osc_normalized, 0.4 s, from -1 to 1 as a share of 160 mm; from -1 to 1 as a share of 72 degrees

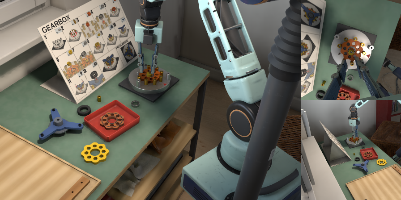R 568 -87 98, 1 0 -100, -67 -74 -1, 29. Base. Camera -346 660 903, 59 -50 -63, -62 -78 4

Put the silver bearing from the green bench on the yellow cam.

[-0.263, 0.451, -0.067, 0.003, -0.001, -0.061, 0.39, 0.000, 0.000, 0.000]
